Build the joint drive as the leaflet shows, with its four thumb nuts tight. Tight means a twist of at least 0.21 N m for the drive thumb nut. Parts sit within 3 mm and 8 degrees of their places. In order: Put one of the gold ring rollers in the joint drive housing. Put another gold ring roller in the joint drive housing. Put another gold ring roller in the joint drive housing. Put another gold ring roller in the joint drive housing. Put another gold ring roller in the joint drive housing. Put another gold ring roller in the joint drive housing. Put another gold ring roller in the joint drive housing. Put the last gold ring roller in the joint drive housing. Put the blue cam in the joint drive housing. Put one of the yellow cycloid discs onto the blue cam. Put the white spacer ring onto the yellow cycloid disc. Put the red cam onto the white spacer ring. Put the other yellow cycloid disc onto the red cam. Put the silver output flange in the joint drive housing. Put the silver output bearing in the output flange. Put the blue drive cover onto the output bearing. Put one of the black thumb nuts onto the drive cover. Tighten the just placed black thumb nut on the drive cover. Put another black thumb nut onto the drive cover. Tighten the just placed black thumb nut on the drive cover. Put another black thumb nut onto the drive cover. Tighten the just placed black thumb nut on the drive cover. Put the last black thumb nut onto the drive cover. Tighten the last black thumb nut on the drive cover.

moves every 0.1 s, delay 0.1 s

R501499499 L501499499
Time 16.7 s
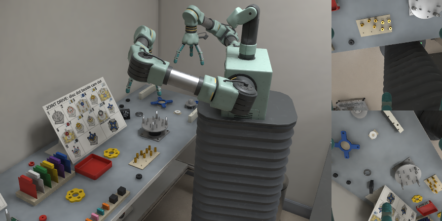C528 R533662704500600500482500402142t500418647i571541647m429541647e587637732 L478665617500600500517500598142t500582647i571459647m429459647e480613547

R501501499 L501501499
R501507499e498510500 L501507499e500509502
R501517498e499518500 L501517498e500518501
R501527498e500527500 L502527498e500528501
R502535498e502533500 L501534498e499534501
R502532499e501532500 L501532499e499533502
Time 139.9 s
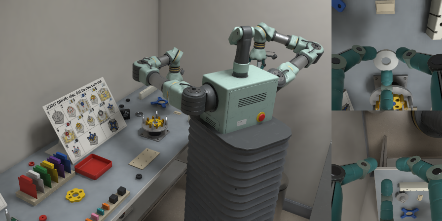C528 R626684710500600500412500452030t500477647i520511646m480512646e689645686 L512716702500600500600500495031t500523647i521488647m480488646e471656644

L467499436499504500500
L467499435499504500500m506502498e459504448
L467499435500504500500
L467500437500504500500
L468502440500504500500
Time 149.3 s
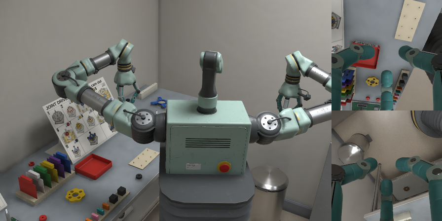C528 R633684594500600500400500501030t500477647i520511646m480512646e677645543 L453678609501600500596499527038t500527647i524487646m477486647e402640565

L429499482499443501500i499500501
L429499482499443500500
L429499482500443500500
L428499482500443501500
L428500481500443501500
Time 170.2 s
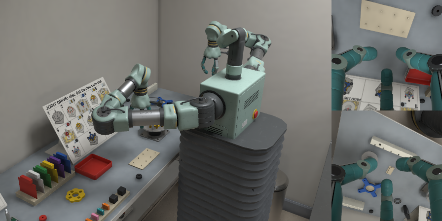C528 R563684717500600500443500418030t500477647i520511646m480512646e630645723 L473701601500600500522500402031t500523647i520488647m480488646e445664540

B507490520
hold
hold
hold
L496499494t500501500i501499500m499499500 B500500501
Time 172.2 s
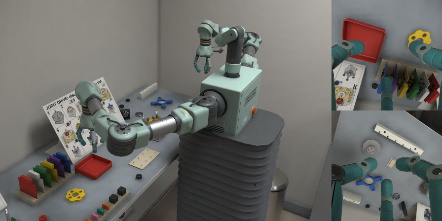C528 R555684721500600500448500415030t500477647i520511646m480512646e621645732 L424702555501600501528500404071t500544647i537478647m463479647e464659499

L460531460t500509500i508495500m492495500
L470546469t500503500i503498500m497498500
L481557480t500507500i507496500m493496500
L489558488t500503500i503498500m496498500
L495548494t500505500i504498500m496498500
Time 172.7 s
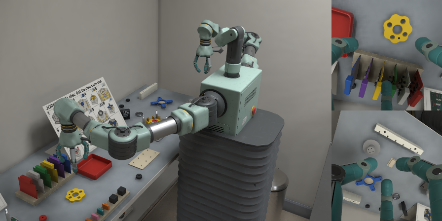C528 R555684721500600500448500415030t500477647i520511646m480512646e621645732 L408714540501600500528500404087t500552647i545474647m456474647e465662498

L498534498
L500518500
hold
hold
hold
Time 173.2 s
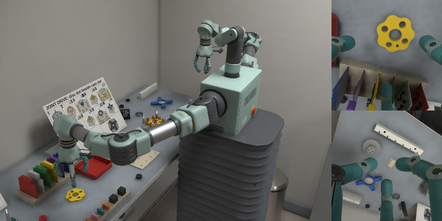C528 R555684721500600500448500415030t500477647i520511646m480512646e621645732 L407728539500600500528500404096t500556647i548472647m452472647e465668499

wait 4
L501499501
hold
hold
L502498501
hold
hold
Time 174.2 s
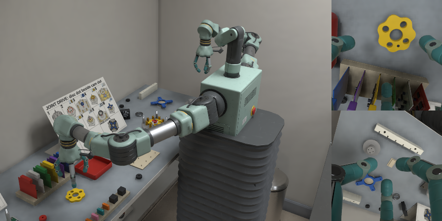C528 R555684721500600500448500415030t500477647i520511646m480512646e621645732 L407728539500600500528500404096t500556647i548472647m452472647e465668499

L501500500500507500500
L502503500500515500500
L503507501500529500500
L504510501500541500500
L504511501500550500500
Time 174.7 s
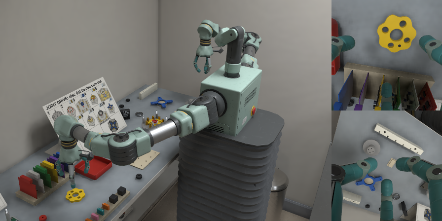C528 R555684721500600500448500415030t500477647i520511646m480512646e621645732 L407729540500600500515500401096t500556647i548472647m452472647e465668499

L505512501500555500500
L505513501500556500500
L505513501500557501500
L505513501500557501500
L505513501500557500500
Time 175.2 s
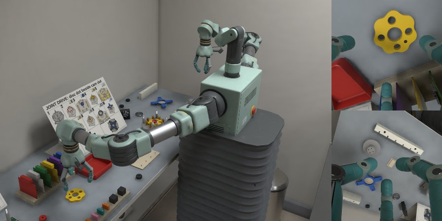C528 R555684721500600500448500415030t500477647i520511646m480512646e621645732 L408735540500600500446500416096t500556647i548472647m452472647e465668498

L505513501500557500500e498499502
L504513501500554500500
L503518501500542500500
L503523501500526500500
L503524500500513500500
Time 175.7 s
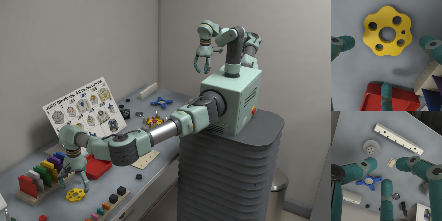C528 R555684721500600500448500415030t500477647i520511646m480512646e621646732 L410742541500600500402500480096t500556647i548472647m452472647e465669499

L502519500
L501511500
L501504500
Lm499500500
hold
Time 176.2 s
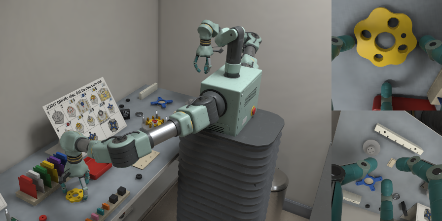C528 R555684721500600500448500415030t500477647i520511646m480512646e621645732 L410747541500600500401500487096t500556647i549472647m452472647e465671499

Li500499500
hold
Lt500492500i493504500m504503500
Lt500490499i496502500
hold
Li495502500m505503500
Lt500502500i499500500
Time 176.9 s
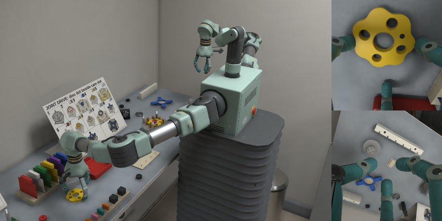C528 R555684721500600500448500415030t500477647i520511646m480512646e621646732 L410747541500600500401500487088t500549646i547473646m454473646e465671499

hold
Lm505503500
Lt500495500i494503500m505503500
Lt500490499i488506499m511506499
Lt500486498i483509498m514508498
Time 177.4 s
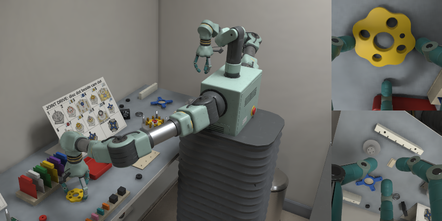C528 R555684721500600500448500415030t500477647i520511646m480512646e621645732 L410747541500600500401500487087t500550647i548473646m457475646e464671499

L501500499i484510499
L501494499t500486498i484513498m510506498
L501486500t500490499i489512499m502501500
L501469500500499501500t500492500i494511500m497498502
L502453501t500494500i497511500m493496502
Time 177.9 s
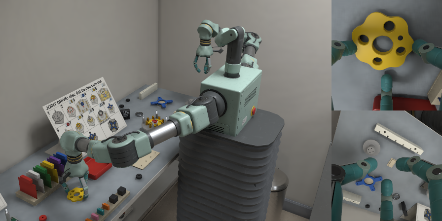C528 R555684721500600500448500415030t500477647i520511646m480512646e621646732 L410747541500600500401500487070t500546646i541471646m472484644e465671499

L504439504t500495500i498509501m493496502
L508433510i498507500m494497501
L514435519500497500500t500496500i497506500
L521443530500493500500
L529460542500488499500t500494499i494507499m501500499
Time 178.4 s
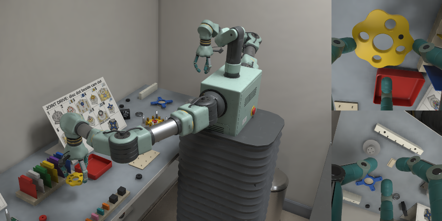C528 R555684721500600500448500415030t500477647i520511646m480512646e621646732 L412725543499600500401499486079t500547647i545473647m463479646e466663497

L534476552500484500500t500491499i491510499m504502499
L538490558500483499500t500490499i490510499m505503499
L540497560500482500500t500491499i491510499
L541499561501483500500t500493499i493509499m500500501e480503531
L541500561501483500500t500494499i495508500m497498501
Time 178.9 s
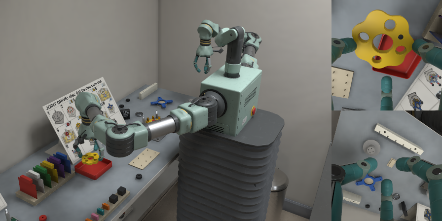C528 R555684721500600500448500415030t500477647i520511646m480512646e621645732 L426715565499600499406499465075t500546647i544472647m467481646e460662505

L541499561501484500500t500495500i496507500m496498501
L541500561500484499500t500496499i497506500m496498500
L541500561500484499500i497505500m497498500
L541500561500483499500
L541499561501483500500t500493499i493508499m502501499
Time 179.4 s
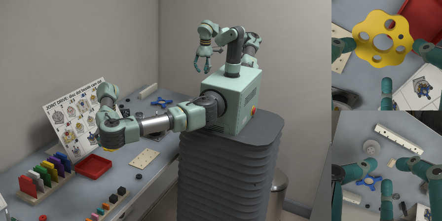C528 R555684721500600500448500415030t500477647i520511646m480512646e621645732 L441715587499600499416499446079t500547647i545473647m463479646e453664518

L541499560501483500500t500491499i489510499m506503499
L541499560501483500500t500490499i488511498m507504499
L541500560501484500500t500491499i490510499m504503500
L541500560501484500500t500493499i493510499m499500500
L541500561501484500500t500494499i496509499m496498500
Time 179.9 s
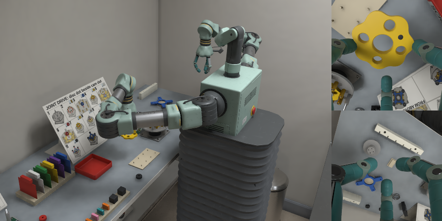C528 R555684721500600500448500415030t500477647i520511646m480512646e621645732 L458716611499600499430499428074t500546647i543472647m468482646e447668543

L541500560500483500500t500495500i497507500m495497501
L540500560500483500500t500496500i497506500m496497501
L538499556500484500500i497505500m497498501
L535499551501486500500i496506500
L528499540501489500500t500494499i494508499m501501499
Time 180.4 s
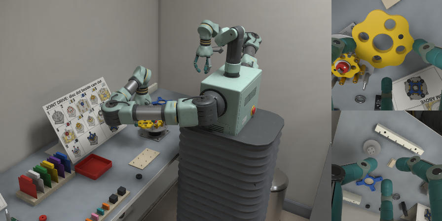C528 R555684721500600500448500415030t500477647i520511646m480512646e621645732 L474716636499600499448499414079t500547647i545472647m463479647e449672572

L520499528501492500500t500492499i492509499m503502499
L511499515i491509499m504502499
Li492509500m502501500
Lt500494499i494508499m500500501
Li496507500m498499501
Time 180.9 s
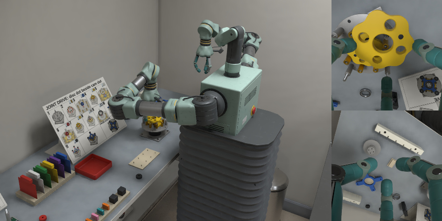C528 R555684721500600500448500415030t500477647i520511646m480512646e621645732 L482716648499600499458499409076t500547647i544473646m466480646e453673586

Lt500495500i497506500m497498501
Lt500496500i497505500m497498500
Lm497498500
Lt500495499i495506499m499500499
L501499497t500493499i492508499m503502499
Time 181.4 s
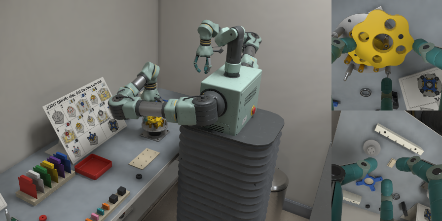C528 R555684721500600500448500415030t500477647i520511646m480512646e621645732 L482716648499600500458499409080t500547647i545473647m462478647e453673586

Lt500491499i489510499m507504499
hold
Lt500492499i492510499m502501500
Lt500494499i495509499m498499500
Lt500495499i497508499m496498500
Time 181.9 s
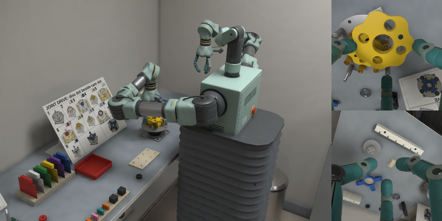C528 R555684721500600500448500415030t500477647i520511646m480512646e621645732 L482716647499600500458499409074t500546647i543472647m468481646e453673585

Li497506500m495497501
L500499501t500496500i497505500
L500499505500500499500m497498501
L501500514500499499500t500495500i495507500m501500500
L502501524t500492499i492509499m504502499
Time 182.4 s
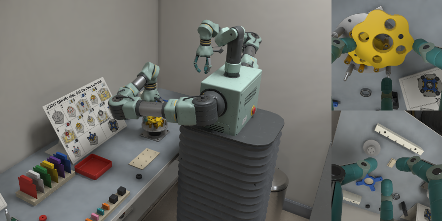C528 R555684721500600500448500415030t500477647i520511646m480512646e621645732 L482717649500600500458500409079t500547647i545473647m462478647e454673587

L503502531500498500500t500491499i490510499m505503499e511493528
L503504535501498500500i491509499
L503507530501498500500t500493499i493508500m500501500
L502513520t500495499i495507500m497499500
L501516509i496506500m496498500
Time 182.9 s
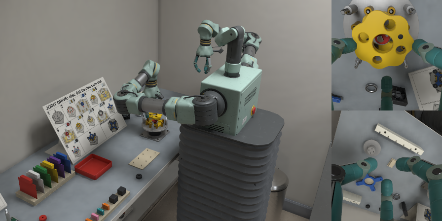C528 R555684721500600500448500415030t500477647i520511646m480512646e621645732 L483718661500600500460500408075t500546647i544473647m466481646e457672595

L500516502t500496500i497506500m496497501
L500512499t500497500i497505500
Lt500496500i496506500
L501502499t500493499i492508499m503502499
Lt500491499i490510499m506504499
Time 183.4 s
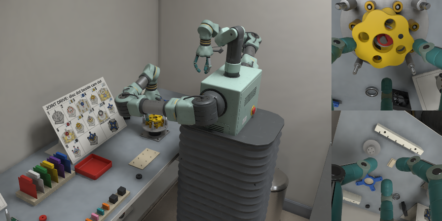C528 R555684721500600500448500415030t500477647i520511646m480512646e621645732 L483724662500600500460500408080t500547647i545473647m462478647e459676597

L501499499i489510499
Li492509499m503501500
Lt500494499i495508499m498499500
L500500497499502499500t500495499i497507499m496497500
L499501497497505498500i497506500m495497501
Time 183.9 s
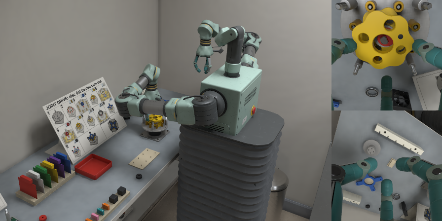C528 R555684721500600500448500415030t500477647i520511646m480512646e621645732 L483724662500600500460500408076t500547647i544473646m466480646e459676597

L499503497t500496499i497505500
L499504498m497499500
L500505498i495506500m500500499
L500506498t500494499i493508499m503502499
L500506498t500492499i490510499m505503499
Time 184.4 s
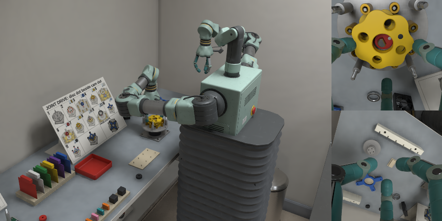C528 R555684721500600500448500415030t500477647i520511646m480512646e621645732 L483726662502600497456498410079t500547647i545473647m463478646e459676597

L500505498t500491499i490510499m505503500
L501503499t500492499i492509499m502501500
Lt500494500i494508500m499499501
Lt500495500i496507500m497498501
Lt500496500i497506500m496498501
